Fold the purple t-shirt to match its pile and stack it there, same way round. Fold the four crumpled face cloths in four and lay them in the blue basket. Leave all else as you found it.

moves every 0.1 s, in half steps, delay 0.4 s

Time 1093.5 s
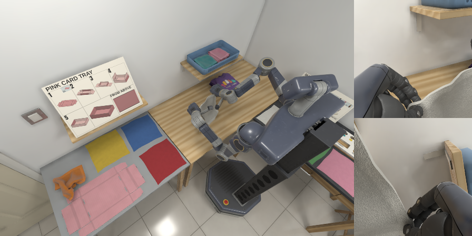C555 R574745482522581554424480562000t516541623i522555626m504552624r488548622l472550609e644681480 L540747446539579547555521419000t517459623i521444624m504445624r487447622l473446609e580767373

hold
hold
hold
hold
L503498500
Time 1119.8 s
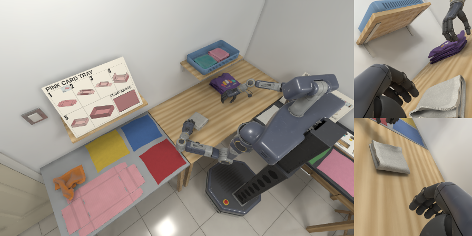C555 R604781489482598494403482482057t515511624i521582625m504583625r487583621l472585609e710723474 L533781428523578557485561422034t515478624i521428625m504429625r487428622l472426609e587769362

R439510470500478506500i500501500l500502500e435518511 L500480472496476496500l500499500
R442510470500478506500r500501500l500501500e432516508 L501486482497484497500
R442510470501478504500t500499500i500502500m500501500r500501500l500501500e431512507
R441510472501478504500e428510504
R441512472501478504500t500498500m500502500r500502500l500501500e425510499
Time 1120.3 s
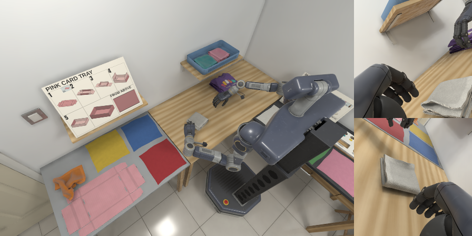C555 R589784482481598491409479464060t515509624i521584625m504584625r487585621l473587609e693727479 L533776420513580558506558419035t515478624i521428625m504428625r487428622l473426609e597769351

R441510472501478504500e424508494
R442510470501478504500i500501500l500501500e421506491
R442510470501478504500m500501500e419504487
R445510473501480504500e422500484
R466504483500488503500e451498490
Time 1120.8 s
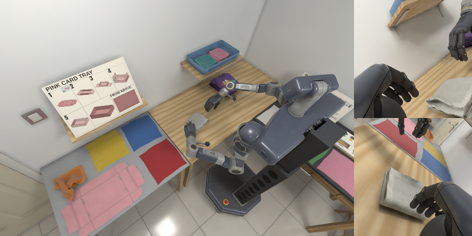C555 R572788475479597487420476446063t515508624i521586625m504586625r487586621l472589609e673730479 L533775419511581558510557419035t515478624i521428625m504428625r487427622l472425609e598769350

R490500493
hold
hold
hold
hold
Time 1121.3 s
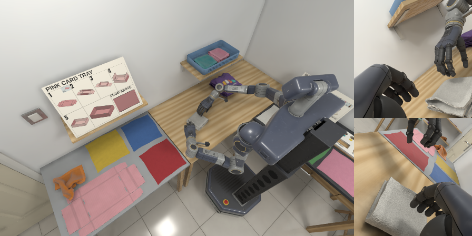C555 R559790469479597484430474433065t515507624i521587625m504587625r487587621l472589609e658730477 L533775419511581558510557419035t515478624i521428625m504428625r487427622l472425609e598770350

R503500500
R504500501 L503500500
hold
hold
hold
R499506496
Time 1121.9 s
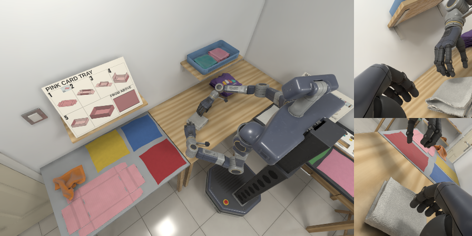C555 R560790469479596484430474433065t515507624i521587625m504587625r487587621l472589609e659730477 L533775419511581558510557419035t515478624i521428625m504428625r487427622l472425609e598769350

R497512494
R496518493
R494522492m500499500
R494524492
R496524493
R496520493
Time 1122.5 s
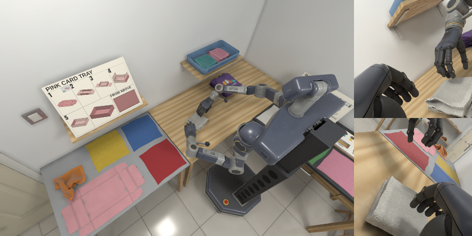C555 R559792468479596484430474433065t515507624i521587625m504587625r487587621l472589609e657732476 L533775419511581558510557419035t515478624i521428625m504428625r487427622l472425609e598769350

R496516493t500503500i500497500m500497500r500497500l500497500
R497508494500500503500t500506500m500499500
R499502496499500504500t500504500i500496500m500497500r500497500l500499500
R499502496496500504500t500504500m500499500r500494500l500494500
R497502494496500504500t500509500i500495500m500497500r500494500
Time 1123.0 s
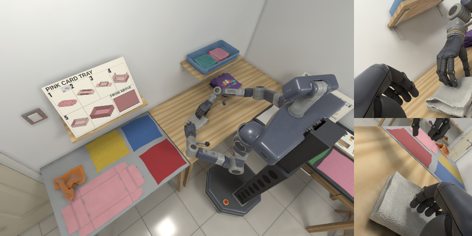C555 R558799467479597484430474433064t515507624i521587625m504586625r487587621l472589609e654734473 L533775419511581558510557419035t515478624i521428625m504428625r487427622l472425609e598769350

R499502493494500506500t501515499i500493500m500495500r500494500l500494500
R499502493494500506500i500493500r500496500l500497500
R497500494494500506500t501514498i500491499m500493499r500495500l500495500
R499498496494500506500t501512498i500490499m500492499r500494500l500494500
R499498496494500506500t500511498i500491499m500492499r500494500l500494500
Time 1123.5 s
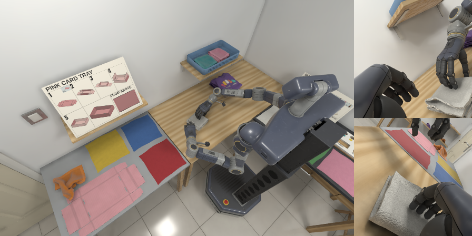C555 R556799466476595482431470434052t515515624i521581625m504583625r487580621l473581610e654736472 L533775419511581558510557419035t515478624i521428625m504428625r487427622l472425609e598769350

R499498496493500507500t500508498i500493499m500493499r500494500l500494500
R499500496494500508500t500506499i500494499m500494500r500494500l500494500
R499500496494500506500r500494500l500495500
R499498496496500504500t500504500i500495500m500496500r500495500l500496500
R499496496497500503500t500504499i500495499m500496499r500496500l500496500
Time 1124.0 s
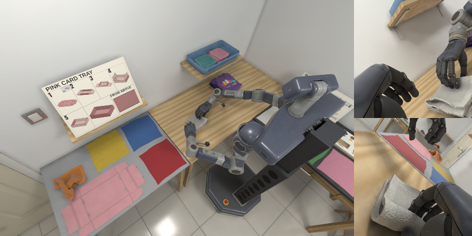C555 R555799464470592476433462436019t516535621i521567624m504571624r487571622l472573610e653738470 L533775419511581558510557419035t515478624i521428625m504428625r487427622l472425609e598769350

R499496496t500505499i500494499r500497500l500496500
R499496496t500502500i500496500m500497500r500497500
Rt500499500i500498500m500499500l500498500
Rt500498501m500499501r500498500l500498500
Rt500497501r500498500l500498500
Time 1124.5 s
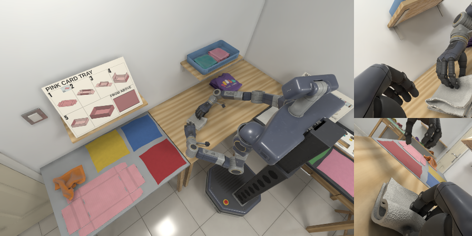C555 R554799463467590473435457438012t516538621i521563624m504565624r487563622l472565610e653739469 L533775419511581558510557419035t515478624i521428625m504428625r487427622l472425609e598769350

Rt499497501i499500500
Rt499497501
Rr500499500l500499500
Rt500498501
Ri501500500
Rt501504499i500498500m500499500
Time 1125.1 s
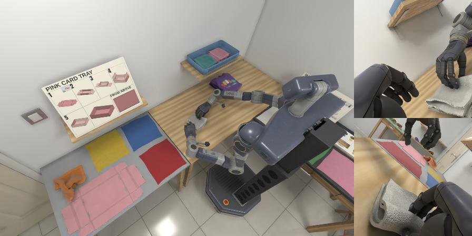C555 R554799463467590473435457438018t515531624i520563625m504564625r487560622l472561610e652739469 L533775419511581558510557419035t515478624i521428625m504428625r487427622l472425609e598769350

Rt501511497i500495499m500497499
Rt501516495i500492498m500496499r500499500
Rm500496499l500499500
Ri500493498m500496499r500498500
Rl500498500
Rt501510497i499493498
hold
Rt501511496r500499500
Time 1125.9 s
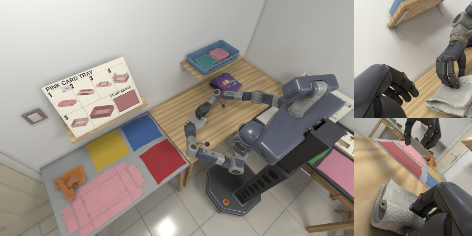C555 R554799463467590473435457438009t515538623i521561625m504561625r487558622l472559610e652739469 L533775419511581558510557419035t515478624i521428625m504428625r487427622l472425609e598769350

R504492499i500492498m500496499e503492506
R507478499500502503500l500499500
R510470501499502504500
R510470501497502503500t501512496i500492498r500499500
R508468500497504503500m500496499
R507468501497504503500
R516462504497502503500r500498500l500499500
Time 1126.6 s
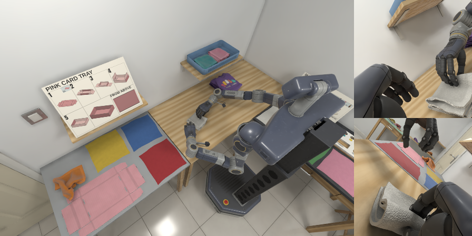C555 R555795463465590473435456438008t515538623i521560625m504561625r487557622l472559610e656739470 L533775419511581558510557419035t515478624i521428625m504428625r487427622l472425609e598769350

R525450511497504503500i499491497m500495498e538490518
R534444517496504501500e545486520
R537444517494504503500t502513496e544488516
R535444516494504503500e544488513
R534444514496504501500
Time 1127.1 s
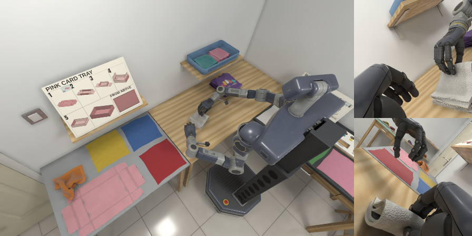C555 R558785465462588472434453442007t515538623i521560625m504560625r487556622l472558610e664738473 L533775419511581558510557419035t515478624i521428625m504428625r487427622l472425609e598769350

R534444514496504501500l501499500
R534444514496504501500
R534444517497504503500
R533444516497504503500e535480510
R524458510497504500500
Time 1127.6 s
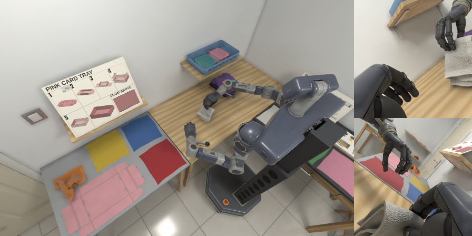C555 R568768470459586470432449447007t515538623i521560625m504560625r487555622l472557610e676735477 L533775419511581558510557419035t515478624i521428625m504428625r487427622l472425609e598769350

R511480503
hold
hold
R501500499
hold
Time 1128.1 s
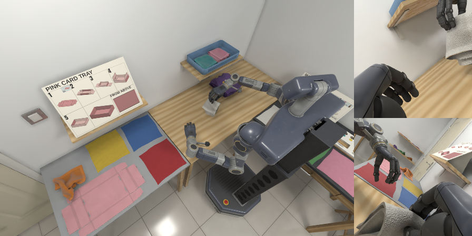C555 R574758473457585469431448450007t515538623i521560625m504560625r487555622l473556610e684731479 L533775419511581558510557419035t515478624i521428625m504428625r487427622l472425609e598769350

hold
hold
hold
hold
hold
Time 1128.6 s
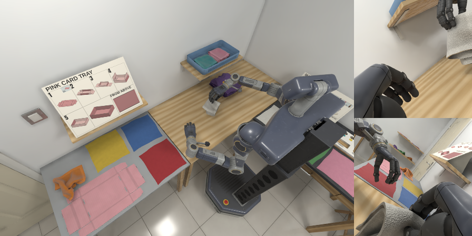C555 R574758473458585469431448450007t515538623i521560625m504560625r487555622l473556610e684731479 L533775419511581558510557419035t515478624i521428625m504428625r487427622l472425609e598769350

hold
hold
hold
hold
hold
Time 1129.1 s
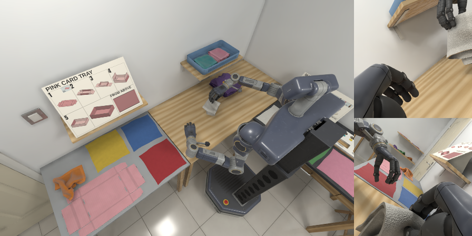C555 R574758473458585469431448450007t515538623i521560625m504560625r487555622l473556610e684731479 L533775419511581558510557419035t515478624i521428625m504428625r487427622l472425609e598769350

hold
hold
hold
hold
hold
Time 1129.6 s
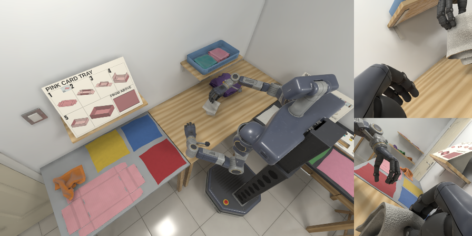C555 R574758473458585469431448450007t515538623i521560625m504560625r487555622l473556610e684731479 L533775419511581558510557419035t515478624i521428625m504428625r487427622l472425609e598769350

hold
hold
hold
hold
hold
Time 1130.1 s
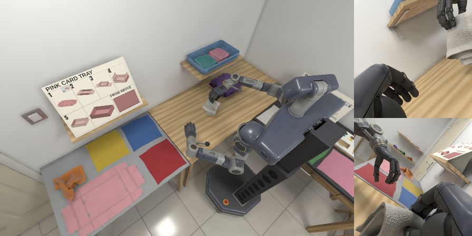C555 R574758473458585469431448450007t515538623i521560625m504560625r487555622l473556610e684731479 L533775419511581558510557419035t515478624i521428625m504428625r487427622l472425609e598769350

hold
hold
hold
hold
hold
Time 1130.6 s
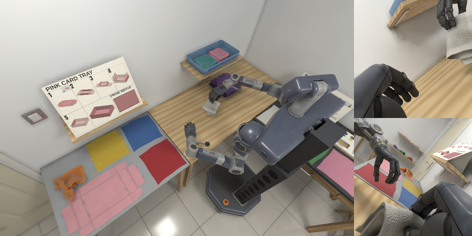C555 R574758473458585469431448450007t515538623i521560625m504560625r487555622l473556610e684731479 L533775419511581558510557419035t515478624i521428625m504428625r487427622l472425609e598769350

hold
hold
R492468497499502501500
R483440497499502504500
R479428496499502504500e487468516
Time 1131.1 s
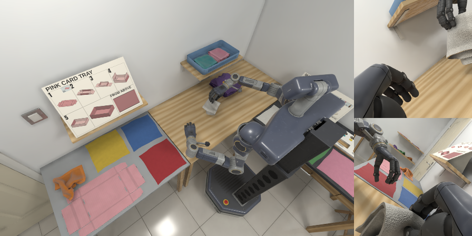C555 R574758473458585469431448450007t515538623i521560625m504560625r487555622l473556610e684731479 L533775419511581558510557419035t515478624i521428625m504428625r487427622l472425609e598769350

R479430496e486464517
R480428497497504503500e484466516
R482430496
R482430496499502504500
R480430497499504504500
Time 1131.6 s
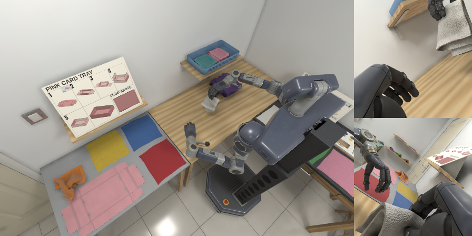C555 R569743473455584469431445452007t515538623i521560625m504560625r487555622l473556610e681725482 L533775419511581558510557419035t515478624i521428625m504428625r487427622l472425609e598769350

R480430497e482462513
R482430496497502503500r500499499e482458513
R482430496497502503500
R482434496499504504500
R489460497
